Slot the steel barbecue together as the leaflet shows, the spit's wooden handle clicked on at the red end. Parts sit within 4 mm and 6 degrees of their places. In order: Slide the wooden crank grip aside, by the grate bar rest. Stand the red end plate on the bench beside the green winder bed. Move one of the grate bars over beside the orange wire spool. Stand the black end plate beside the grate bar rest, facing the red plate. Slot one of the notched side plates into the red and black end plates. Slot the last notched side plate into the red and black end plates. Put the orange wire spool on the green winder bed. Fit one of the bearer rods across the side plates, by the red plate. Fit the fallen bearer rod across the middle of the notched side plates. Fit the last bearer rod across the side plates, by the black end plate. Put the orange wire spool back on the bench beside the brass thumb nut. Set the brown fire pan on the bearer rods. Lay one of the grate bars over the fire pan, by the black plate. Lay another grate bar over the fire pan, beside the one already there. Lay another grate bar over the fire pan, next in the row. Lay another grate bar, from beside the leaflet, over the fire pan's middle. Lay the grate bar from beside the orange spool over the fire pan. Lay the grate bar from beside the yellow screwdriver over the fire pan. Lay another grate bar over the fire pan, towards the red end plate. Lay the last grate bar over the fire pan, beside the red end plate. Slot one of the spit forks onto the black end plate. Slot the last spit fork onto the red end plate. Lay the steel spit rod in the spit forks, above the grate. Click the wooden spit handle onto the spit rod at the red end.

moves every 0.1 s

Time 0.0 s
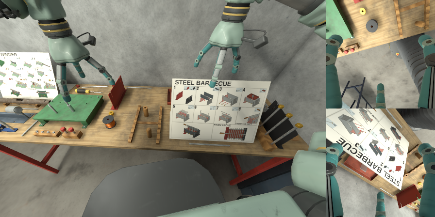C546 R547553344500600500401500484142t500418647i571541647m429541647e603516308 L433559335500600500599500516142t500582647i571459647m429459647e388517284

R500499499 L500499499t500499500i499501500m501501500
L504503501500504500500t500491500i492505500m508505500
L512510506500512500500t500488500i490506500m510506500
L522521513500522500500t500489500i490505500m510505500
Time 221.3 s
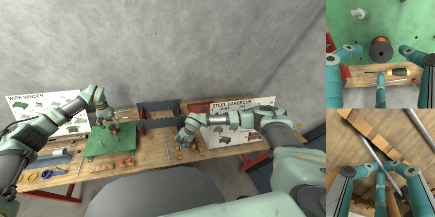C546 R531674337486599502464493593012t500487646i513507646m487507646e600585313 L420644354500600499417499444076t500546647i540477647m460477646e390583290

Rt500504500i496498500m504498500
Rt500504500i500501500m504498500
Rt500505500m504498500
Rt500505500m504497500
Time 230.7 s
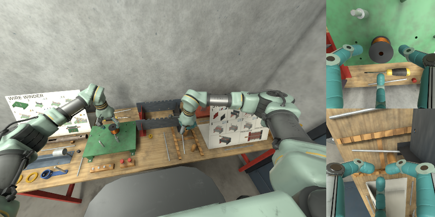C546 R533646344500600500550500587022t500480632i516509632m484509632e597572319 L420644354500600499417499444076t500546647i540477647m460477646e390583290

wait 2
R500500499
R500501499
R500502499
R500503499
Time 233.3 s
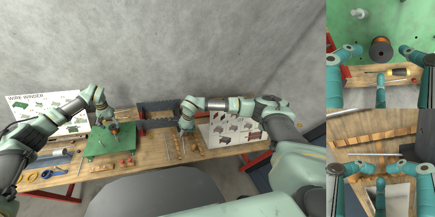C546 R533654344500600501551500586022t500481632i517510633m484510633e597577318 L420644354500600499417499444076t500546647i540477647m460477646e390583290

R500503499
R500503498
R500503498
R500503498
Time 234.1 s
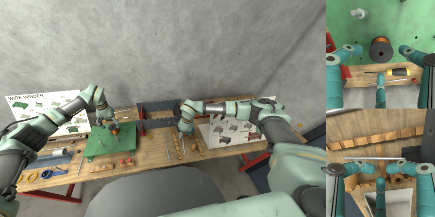C546 R533662344500600500551500586022t500481632i517510633m484510633e595580318 L420644354500600499417499444076t500546647i540477647m460477646e390583290

R501528499
R501526499
R501523499
R500520498500500500500
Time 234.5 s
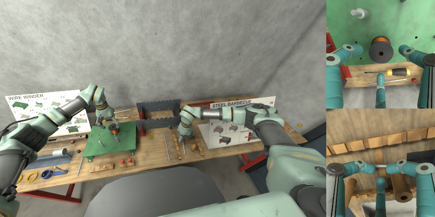C546 R533671344500600500551500586022t500481632i517510633m484510633e594586317 L420644354500600499417499444076t500546647i540477647m460477646e390583290

R500517499
R500513499
R500510499
R500506499
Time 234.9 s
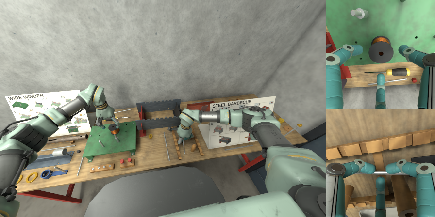C546 R533676344500600500551500586022t500481632i517510633m484510633e592589316 L420644354500600499417499444076t500546647i540477647m460477646e390583290

R500504499
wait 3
R500500499m499500500
hold
hold
R500500498t500505501i496497500m504498501
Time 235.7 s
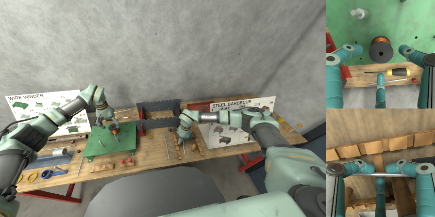C546 R533677345500600500551500586023t500481632i517510633m483509632e592590316 L420644354500600499417499444076t500546647i540477647m460477646e390583290

hold
Ri496497500
Rt500504500i495498500m504498500
Rt500504500i499500500m504498500
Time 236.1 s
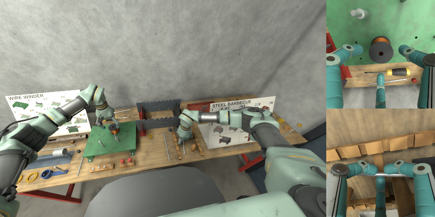C546 R533677345500600500551500586013t500486633i513508634m487507632e592590316 L420644354500600499417499444076t500546647i540477647m460477646e390583291

Rt500504500i500500499m500500501
Rt500504500m499500500
Rt500505500
Rt500505500
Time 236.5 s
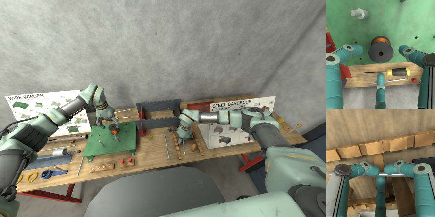C546 R533677344500600500551500586011t500490633i513508633m487508633e592590316 L420644354500600499417499444076t500546647i540477647m460477646e390583291

Rt500505500
Rt500503498i494497497m505496497
Rt500510491i483490487m517490487
Rt500508492i486492489m515491488
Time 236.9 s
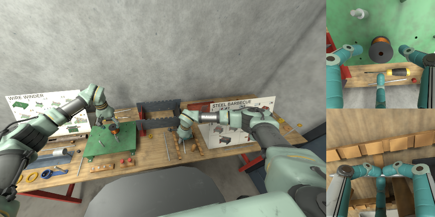C546 R533677344500600500551500586004t500494632i508505630m488508632e592590316 L420644354500600499417499444076t500546647i540477647m460477646e390583291

Rt500507495i492496495m512492492
Ri492496495
Rt500508495i492496494m512492492
Ri491496493m513491491
hold
Rt500509493i490495492m514491490
hold
R500498499t500510493i489495491m515490489
R500495499
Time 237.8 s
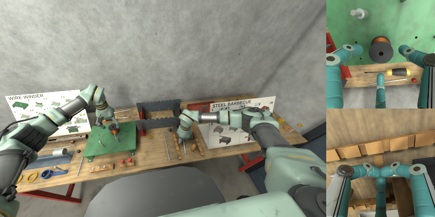C546 R533677344500600500551500586003t500494632i508504630m488508631e592590316 L420644354500600499417499444076t500546647i540477647m460477646e390583290

R500491498t500511492i488494490m516489488
R500488497i487493489m517489487
R500485495t500511491i486493488m517488486
R500481494
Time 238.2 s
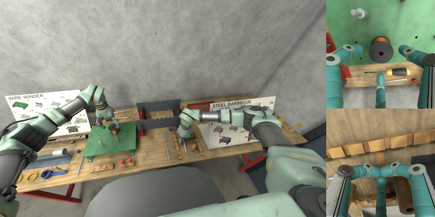C546 R533674343500600500551500586003t500494632i507503630m489508632e593588316 L420644354500600499417499444076t500546647i540477647m460477646e390583290

R500477494t500512490i486493487m518488485
R500472494t500513490i485493486m519487484
R500470494e505488502
R500467495t500514489i484492485m520487483
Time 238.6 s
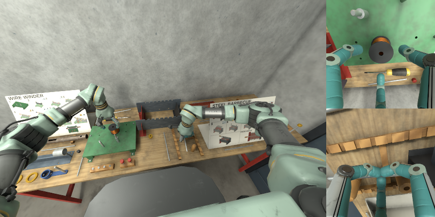C546 R533664342500600500551500586002t500495632i507503630m489508632e595584317 L420644354500600499417499444076t500546647i540477647m460477646e390583290

R500470495
R500474495t500514488i483491483m521486481
R500483495
R500490497t500515487i482491482m522485480
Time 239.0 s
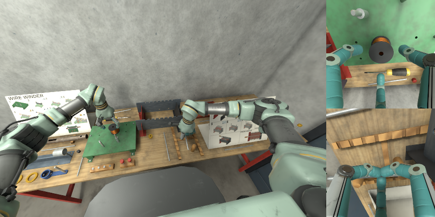C546 R533657340500600500551500586002t500495632i507503631m489508632e597579317 L420644354500600499417499444076t500546647i540477647m460477646e390583290

hold
Rt500516486i481490480m523484478
hold
Rt500516485i480490479m524484477
R500496496 L497493496t500491500i493504500m507504500
R500493491t500517484i479489477m524483475 L492483493500501500500t500488500i489506500m510506500
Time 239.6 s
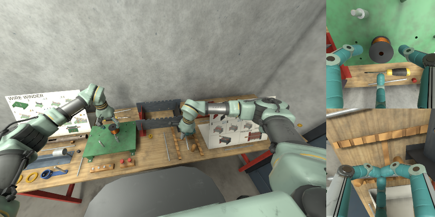C546 R533656340500600500551500586002t500495631i507503630m489508631e597579317 L420644354500600499417499444073t500544647i539478647m461478646e390583290

R500487485 L485468487500502500500t500487500i489506500m510506500
R500482482t500518484i479489476m525483474 L479455482501503500500t500494500i494503500m509505500
R501475483 L476449473501504500500t500495500i495503500m504502500
R501467487t500519482i478488475m526483473 L476449465t500498500i499501500m501500500
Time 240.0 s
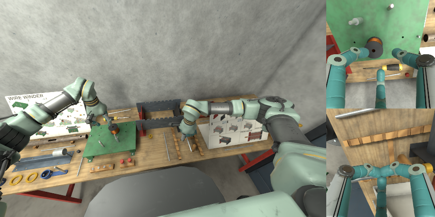C546 R533651335500600500551500586002t500495631i507503630m490509631e600576316 L414631349500600500416500447049t500532647i529484647m472484646e381575285

R503462486 L479456456500503500500t500492498i491505498m507504498
R507460481 L483463448t500499500i498501500m502501500
R513467473 L486469443499502500500
R518478469 L488472439499502499500
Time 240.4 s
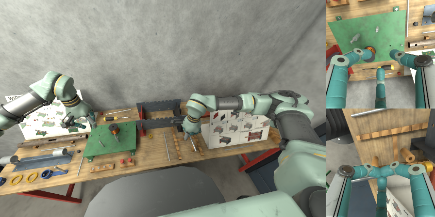C546 R536638329500600501551500586002t500495631i507503630m490509631e604569315 L407617332500600501414500449041t500529647i525486646m475486646e370567272

R516490472 L489473438t500501500
R510496483 L489474438500502500500
L489475439
L489475440500502500500
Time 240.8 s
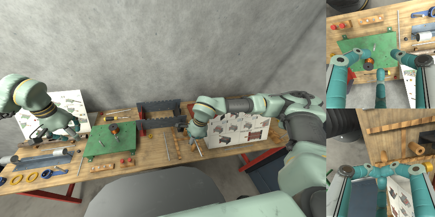C546 R539636323500600500551500586002t500495631i507503630m490509631e608568313 L403608311500600501413500451043t500530647i525486647m475485646e360562256

L490477445
L492480453
L495485467
L498492482
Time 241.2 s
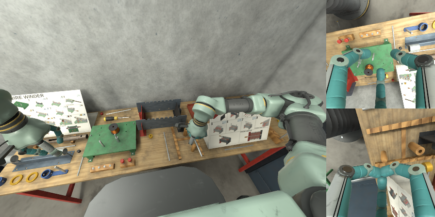C546 R539636323500600500551500586002t500495631i507503630m490509631e609568313 L400601294500600501412501452043t500530647i525486647m475485646e356558240

hold
Rm524481473
hold
hold
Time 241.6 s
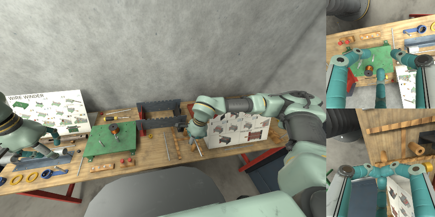C546 R539636323500600500551500586002t500495631i507503630m490509631e608568313 L399601293500600501412500452043t500530647i525486647m475485646e356558239

hold
L501498498
R502499498
L502498498
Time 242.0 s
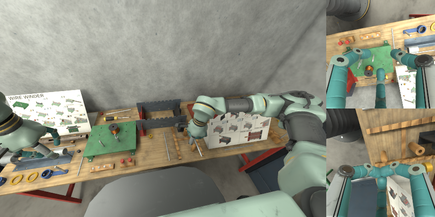C546 R539636323500600500551500586001t500495631i507503630m490509631e609568313 L399601293500600501412500452043t500530647i525486647m475485646e356558239

hold
hold
L501499499
hold
hold
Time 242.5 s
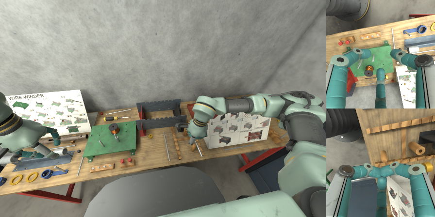C546 R540636323500600500551500586001t500495631i507503630m490509631e609568313 L400601292500600501412500452043t500530647i525486647m475485646e356558239

B497495503
B492485509
R502498498 B486473516
B481462522
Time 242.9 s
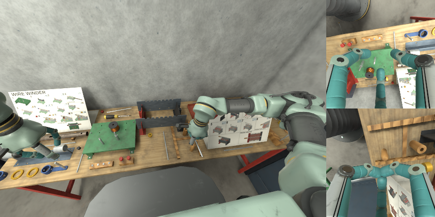C546 R541636322500600500551500586001t500495631i507503630m490509631e611568311 L401601292501600500412501452043t500530647i525486647m475485646e357557240

B476453526
B473445530
B470440533
B469438536
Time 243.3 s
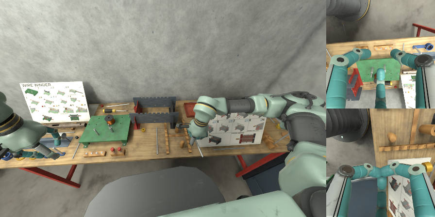C546 R540636323500600500551500586001t500495631i507503630m490509631e607568312 L400600292500600501412500452043t500530647i525486647m475485646e353558243

B469438536
B471439535
B472443532
B475450529
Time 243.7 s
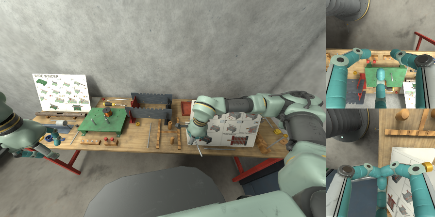C546 R539636323500600500551500586001t500495631i507503630m490509631e606568313 L399601293500600501412500452043t500530647i525486647m475485646e353558242

B479458524
B484467519
Rm524480473 B489479512
B495491506
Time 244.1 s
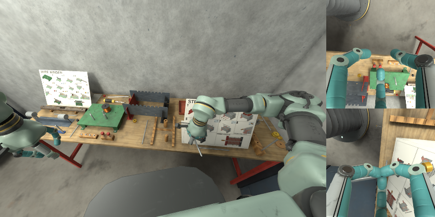C546 R538636323499600500551500586001t500495631i507503630m490509631e606568314 L399600293500600501412500452043t500530647i525486647m475485646e353558241

hold
hold
hold
hold
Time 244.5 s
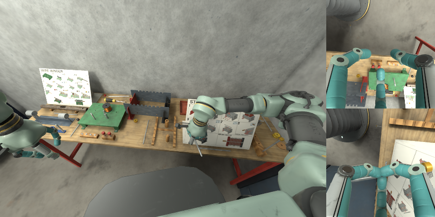C546 R540636323500600500551500586001t500495631i507503630m490509631e610568312 L400601292500600500412501452043t500530647i525486647m475485646e357558239

hold
hold
hold
hold
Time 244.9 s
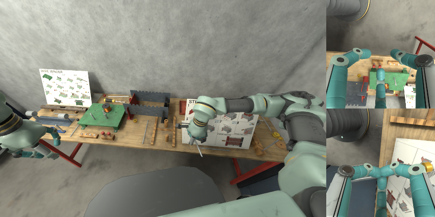C546 R539636323500600500551500586001t500495631i507503630m490509631e608568313 L399600292500600501412500452043t500530647i525486647m475485646e355558239

hold
R498486499500502500500
R498472498500504500500
R497453498500507500500
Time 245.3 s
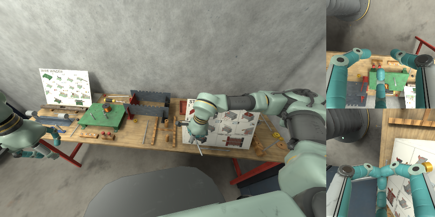C546 R539630322500600500554500584001t500495631i507503630m490509631e609566313 L400601292500600500412500452043t500530647i525486647m475485646e356558239

R496442498500509500500
R495434498500510500500
R494432498500510500500m523479473
R494432498500510500500
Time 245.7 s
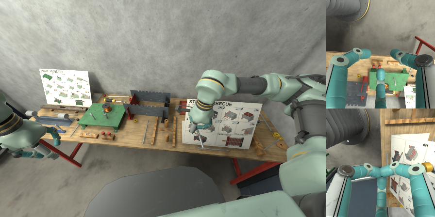C546 R537608322500600500563500577001t500495631i507503630m490509631e607554315 L400601292500600501412500452043t500530647i525486647m475485646e356558239

R494432498500510500500
R494433499500511500500
R494433499500512500500
R492436500500518500500
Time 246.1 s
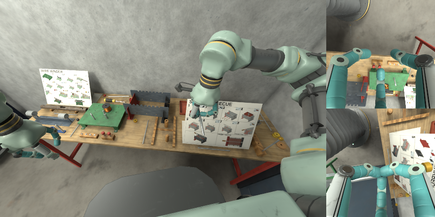C546 R535585322500600501573500568001t500495631i507503630m490509631e604540316 L400601292500600500412500452043t500530647i525486647m475485646e356558239

R490442501500524500500
R487463504500532500500
R486485507500538499500
R486502509500541499500e481510514
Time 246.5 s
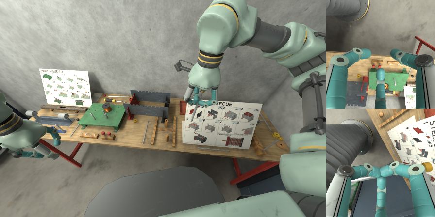C546 R530573324501600501594499534001t500495631i507503630m490509631e598532318 L400601292500600501412500452043t500530647i525486647m475485646e356558240

R486508509500542500500e481515514
R486510509500542500500
R486510508501542500500
R486510508501541500500
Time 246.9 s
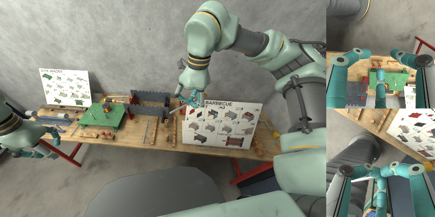C546 R525576328501600500599499484001t500495631i507503630m490509631e592536322 L400601292500600500412500452043t500530647i525486647m475485646e356558239

R486509507501541500500 L501498498
R486509508500542500500
R486510508500542500500
R486510509500542500500
